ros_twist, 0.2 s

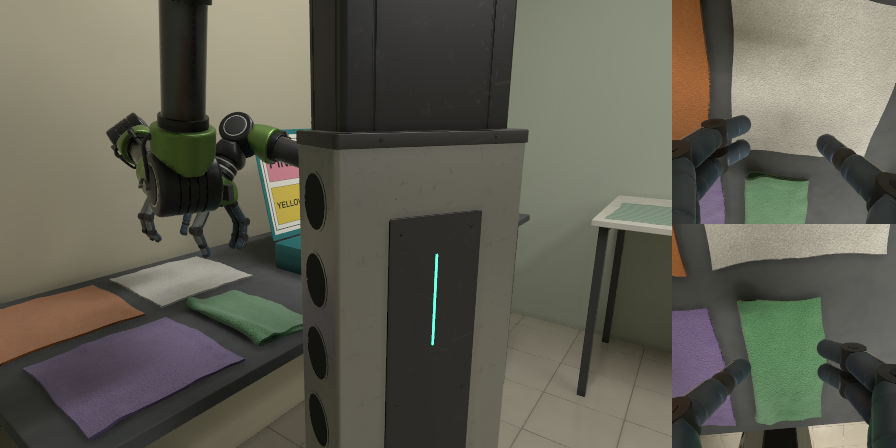R 348 159 135, 0 -2 -100, 46 -89 1, 56, tips 0 -37 145, 12 36 147, -12 36 146. L 522 250 134, -1 2 -100, 46 -89 -2, 56, tips 0 37 145, 12 -36 146, -12 -36 146. Base. Camera -583 299 399, 89 -38 -23, -40 -92 0

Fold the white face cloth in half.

right_twist: {linear: {x: 0.178, y: 0.039, z: 0.004}, angular: {x: 0.00, y: 0.00, z: 0.00}}
right_gripper: {position: 0.056}
right_thumb: {thumb_x: 0.000, thumb_y: 0.000, thumb_z: 0.000}
right_index: {index_x: 0.000, index_y: 0.000, index_z: 0.000}
right_middle: {middle_x: 0.000, middle_y: 0.000, middle_z: 0.000}
left_twist: {linear: {x: 0.180, y: 0.038, z: 0.004}, angular: {x: 0.00, y: 0.00, z: 0.00}}
left_gripper: {position: 0.056}
left_thumb: {thumb_x: 0.000, thumb_y: 0.000, thumb_z: 0.000}
left_index: {index_x: 0.000, index_y: 0.000, index_z: 0.000}
left_middle: {middle_x: 0.000, middle_y: 0.000, middle_z: 0.000}
cmd_vel: {linear: {x: 0.000, y: 0.000}, angular: {z: 0.00}}
